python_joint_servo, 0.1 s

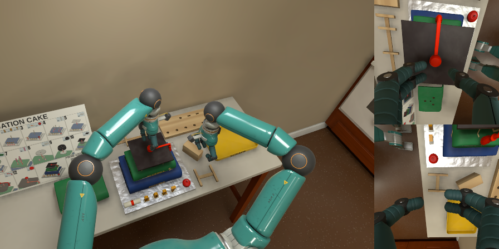R joints 6 137 36 103 132 -85 31, 440 -289 228, 0 -1 -100, 100 10 0, 31, tips 0 -28 129, 12 20 131, -12 20 131. L joints 144 20 -84 47 -65 101 -114, 538 -94 238, -1 1 -100, -99 -11 1, 36, tips 0 28 146, 12 -25 147, -12 -25 147. Torso joints 367. Base. Camera -98 89 1133, 58 -30 -76, -35 -93 11
right.servo_j([0.097, 2.397, 0.632, 1.793, 2.299, -1.487, 0.546])
right.gripper.move(0.031)
right.move_thumb(0.000, -0.028, 0.129)
right.move_index(0.012, 0.020, 0.131)
right.move_middle(-0.012, 0.020, 0.131)
left.servo_j([2.516, 0.349, -1.469, 0.826, -1.136, 1.761, -1.994])
left.gripper.move(0.036)
left.move_thumb(0.000, 0.028, 0.146)
left.move_index(0.012, -0.025, 0.147)
left.move_middle(-0.012, -0.025, 0.147)
torso.move(0.367)
base.move(0.000, 0.000, 0.000)

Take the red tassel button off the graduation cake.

right.servo_j([0.101, 2.399, 0.625, 1.794, 2.301, -1.484, 0.578])
right.gripper.move(0.023)
right.move_thumb(0.000, -0.022, 0.129)
right.move_index(0.012, 0.017, 0.131)
right.move_middle(-0.012, 0.017, 0.131)
left.servo_j([2.518, 0.328, -1.464, 0.799, -1.141, 1.765, -2.030])
left.gripper.move(0.037)
left.move_thumb(0.000, 0.027, 0.146)
left.move_index(0.012, -0.026, 0.146)
left.move_middle(-0.012, -0.026, 0.146)
